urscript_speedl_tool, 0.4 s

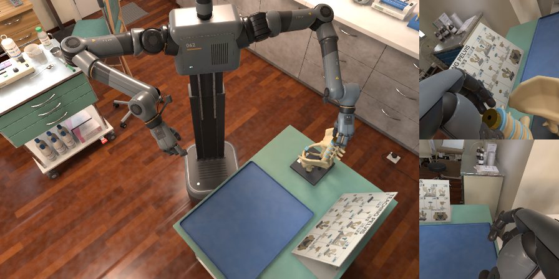R -136 915 605, 43 89 17, 26 6 -96, 28, tips 17 16 108, 27 77 109, 6 43 74, -13 40 67. L 537 1092 744, -1 100 -2, 0 2 100, 35, tips 17 -21 124, 26 -73 125, 6 -72 125, -13 -40 66. Base. Camera 1389, -3 82 57, 100 3 0

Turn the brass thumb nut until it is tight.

speedl(in_tool([0.000, 0.000, 0.000, 0.00, 0.00, 0.00]), a=5) # right
rq_move(182) # right
set_thumb([0.000, 0.000, 0.000]) # right
set_index([0.000, 0.000, 0.000]) # right
set_middle([0.000, 0.000, 0.000]) # right
set_ring([0.000, 0.000, 0.000]) # right
speedl(in_tool([0.003, -0.001, 0.000, 0.01, -0.04, -1.28]), a=5) # left
rq_move(160) # left
set_thumb([0.000, 0.000, 0.000]) # left
set_index([0.000, 0.000, 0.000]) # left
set_middle([0.000, 0.000, 0.000]) # left
set_ring([0.000, 0.000, 0.002]) # left
set_base([0.000, 0.000, 0.000])
